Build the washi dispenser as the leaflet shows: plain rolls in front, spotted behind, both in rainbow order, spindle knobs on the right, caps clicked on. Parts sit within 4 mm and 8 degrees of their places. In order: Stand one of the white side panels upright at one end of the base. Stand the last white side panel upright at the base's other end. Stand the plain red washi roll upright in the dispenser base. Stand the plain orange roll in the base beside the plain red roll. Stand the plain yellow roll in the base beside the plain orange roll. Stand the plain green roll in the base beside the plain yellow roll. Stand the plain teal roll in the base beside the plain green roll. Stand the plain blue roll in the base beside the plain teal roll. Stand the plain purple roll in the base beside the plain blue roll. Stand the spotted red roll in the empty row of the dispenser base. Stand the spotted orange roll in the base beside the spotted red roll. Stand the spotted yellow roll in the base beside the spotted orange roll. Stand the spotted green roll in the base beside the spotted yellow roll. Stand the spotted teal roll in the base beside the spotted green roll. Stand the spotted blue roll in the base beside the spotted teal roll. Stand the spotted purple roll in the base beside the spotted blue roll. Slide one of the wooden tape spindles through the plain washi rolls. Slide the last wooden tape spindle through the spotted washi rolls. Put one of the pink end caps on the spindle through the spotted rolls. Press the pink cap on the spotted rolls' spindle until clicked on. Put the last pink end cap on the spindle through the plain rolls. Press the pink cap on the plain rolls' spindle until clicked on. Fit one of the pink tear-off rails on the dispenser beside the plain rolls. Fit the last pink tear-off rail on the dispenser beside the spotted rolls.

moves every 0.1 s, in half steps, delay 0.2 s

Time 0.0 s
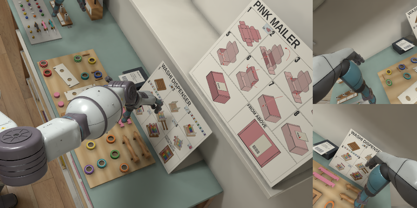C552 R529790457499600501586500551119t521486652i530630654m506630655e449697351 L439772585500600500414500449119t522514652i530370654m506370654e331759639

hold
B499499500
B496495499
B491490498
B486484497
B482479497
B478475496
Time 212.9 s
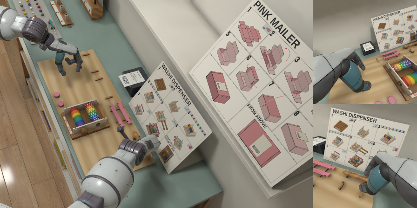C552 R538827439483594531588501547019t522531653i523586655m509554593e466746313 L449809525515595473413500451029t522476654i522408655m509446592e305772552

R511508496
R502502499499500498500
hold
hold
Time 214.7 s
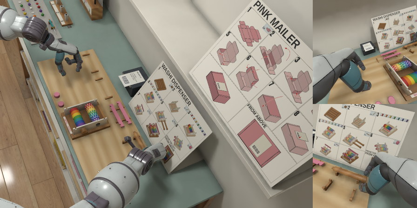C552 R544838438484594530588499547019t522531653i523586655m509554593e466752319 L449809525515595472413500451029t522476654i522408655m509446592e305772552

Rt499505500i500494500
Rt499505500i500494500
Rt500501500i501494500
Rt500499500i501494500
Rt501505499i501495499
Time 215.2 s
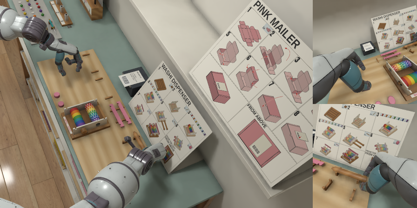C552 R544838438484594530588499547013t521534654i523581655m509554593e466752319 L449809525515595472413500452029t522476654i522408655m509446592e305772552

Rt501514497i501490497m500500497
Rt502521494i503484494m500499496
R500498500t502522494i503481494
R500494500i503480493m500500496
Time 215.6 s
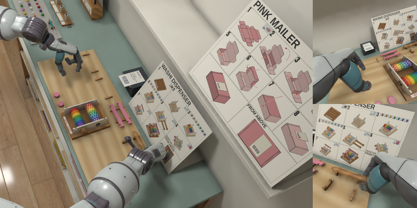C552 R545838438484594530588499547010t521535653i523578655m509554591e466752319 L449809525515595472413500451029t522476654i522408655m509446592e305772552

R497484499m500500496
R493472499m500500496
R479468500503500501500m500500496e500480479
R457472501
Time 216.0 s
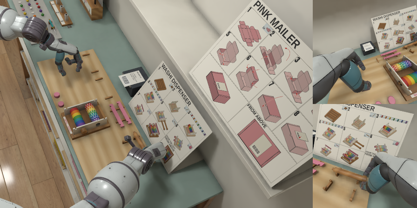C552 R544836438485594530588499547009t521536653i523578655m509554586e466751318 L449809525515595472413500452029t522476654i522408655m509446592e305772552

R438484500501502502500m500500496
R423490501
R418498500501500502500m500501497
R416500501e484502463
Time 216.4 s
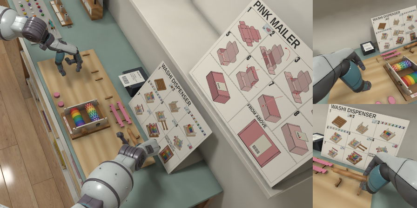C552 R535831438485594531589499546009t521536653i523578655m509554582e465748312 L449809525515595472413500452029t522476654i522408655m509446592e305772552

R414502502502500503500e486502467
R414502502m500501499e485506469
R420510501e485512474
R435510502501502502500e488514482
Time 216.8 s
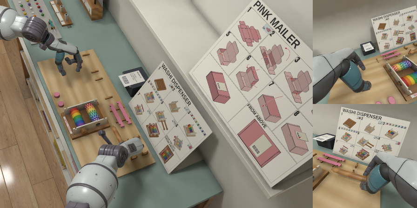C552 R517831438484593532589499546010t521536653i523578655m509555580e462749304 L449809525515595472413500452029t522476654i522408655m509446592e305772552

R454516500501502502500e491514489
R476516502e495510496
R491510500
hold
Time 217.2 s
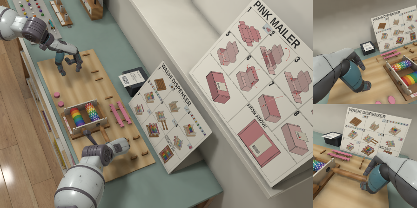C552 R504833438484593533589500545010t521536653i523578655m509556579e459752300 L449809525515595472413500452029t522476654i522408655m509446592e305772552

hold
R500500500
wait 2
R495500507
R490500515
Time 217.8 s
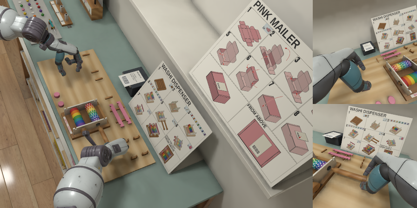C552 R504834438483593532589500545010t521536653i523578655m509556579e459752300 L449809525515595472413500451029t522476654i522408655m509446592e305772552

R487502521
R488502523
R486500524
R488498523
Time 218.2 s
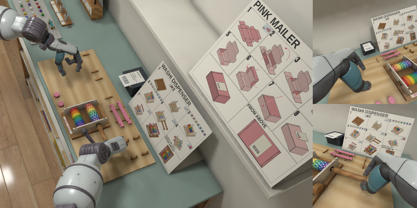C552 R502835441483593533589500545010t521536653i523578655m509556579e459753302 L449809525515595473413500451029t522476654i522408655m509446592e305772552

R491500516
hold
hold
hold
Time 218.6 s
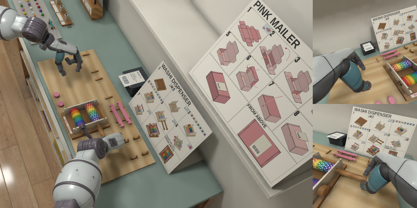C552 R500835445483593532589500545010t521536653i523578655m509556579e460755305 L449809525515595473413500451029t522476654i522408655m509446592e305772552

hold
R498498505
R495498512
R488496523499500498500e509500520
R483498535496500497500
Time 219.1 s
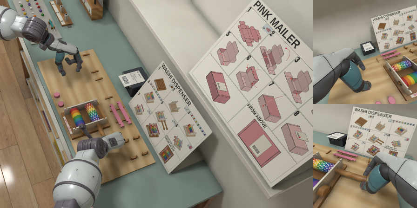C552 R499834446483593533589500545010t521536653i523578655m509556579e460755305 L449809525515595473413500452029t522476654i522408655m509446592e305772552

R476498548
R472500552
R470500553
R472498552e508512544
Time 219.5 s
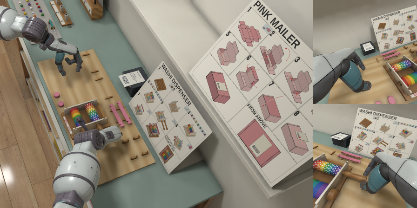C552 R496834453484594531589500545010t521536653i523578655m509556579e462756311 L449809525515595473413500451029t522476654i522408655m509446592e305772552

R473500547e509508541
R478498539
R482502533
R486498528
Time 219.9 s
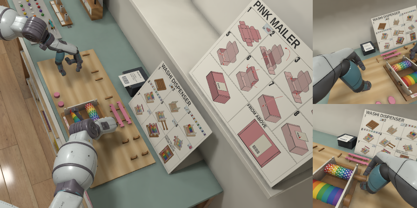C552 R490834463484594531589500545010t521536653i523578655m509556579e464759319 L449809525515595473413500451029t522476654i522408655m509446592e305772552

R488500520
R492500511t503521494
hold
hold
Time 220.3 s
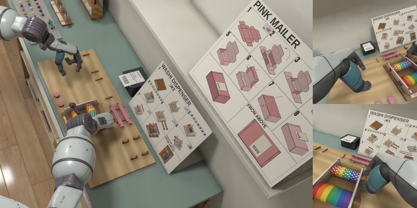C552 R487834468484594531589500545010t521536653i523578655m509556579e465761325 L449809525515595473413500452029t522476654i522408655m509446592e305772552

hold
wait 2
Rt502511497i502490497 L501500497505506502500t500496500i500504500
R501502502t500499500i500499500 L500502496512514505500t500494500i500505500
Ri500501500 L501504490520528507500t500497500i500502500
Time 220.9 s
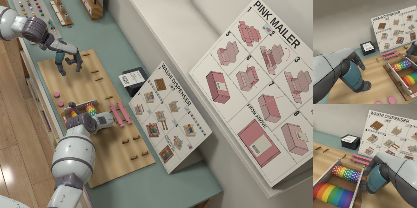C552 R487834469484594531589500545010t521536653i523578655m509556579e465762325 L449809525515595472413500451029t522476654i522408655m509446592e305772552

L500506484526542511500t500493499i501506499m500500499
Rt501500500i500501500 L497510474533550509500t500499500i500501500m500500501
R499500498t500499500 L493514467534552508500t500495499i501505499m500500499
R503500494t500495500i499505500m500500501 L487522459537554505500t500501500i500499500m500500501
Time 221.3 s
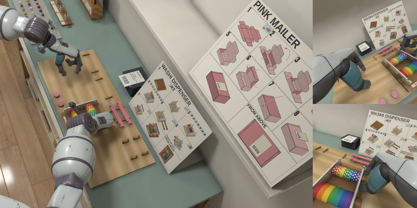C552 R487834469484594531589500545013t521534653i523580655m509556579e465762325 L448810523506598483405501469021t522471653i522413655m509446592e308771553

R507498487t500494499i499507499m500499506 L485526456537554500500e506492503
R510498476499500498500t500497500i499505500m500498509 L483530452535554497500e499494503
R509498467496500497500t501500500m500498509 L482530451536554494500e494498501
R503500464487498493500i500499500m500500507 L478534448535554490500e484502500
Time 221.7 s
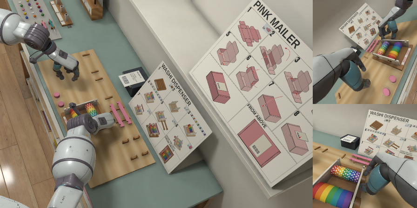C552 R487834468484594531589500545019t521530653i523584655m509555581e464762324 L446814516502600509400501507018t522469653i523415654m509446593e312769553

R491502468479496491500m500500503 L477536451533552486500
R485502481479496491500m499500503e509480511 L476536456531552483500
R484504491483496494500m499501502e509484516 L477534462530554479500
R491500496490498494500 L479534466526554477500
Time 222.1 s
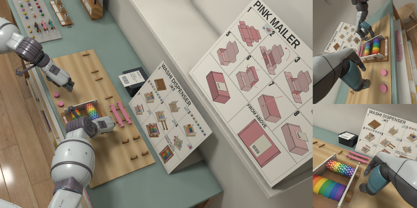C552 R488834461488597523588499547019t521530653i522586655m509554591e465759321 L443821507516594531410501544019t522470653i523414654m509446593e309770553

Rm500501501 L483534473523552476500
L485532481520548475500
L489528488517542477500
L493526495511530483500
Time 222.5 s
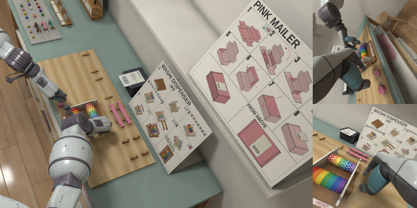C552 R486835459492598515588500548019t521530653i522586655m508554592e466757323 L439827500544581538434501575019t522470653i523414654m509446593e301769554

L496520500506518490500
L498512501
hold
hold
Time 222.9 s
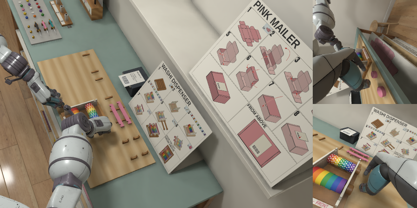C552 R486835459492598515588500548019t521530653i522586655m508555593e466757323 L438832498562571533452501588019t522470653i523414654m509446593e296766554

hold
hold
L500508500
L500518500
L500530500500498500500
